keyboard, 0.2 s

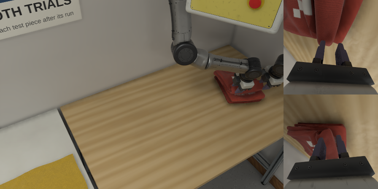R 631 893 996, -6 95 30, 18 31 -94, 30. L 484 892 969, -6 95 30, 18 30 -94, 30. Base. Camera 998, 0 70 72, 100 0 0

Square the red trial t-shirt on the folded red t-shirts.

R> d1 r7 s2 k3 l1 L> d1 r7 s2 k3 l1
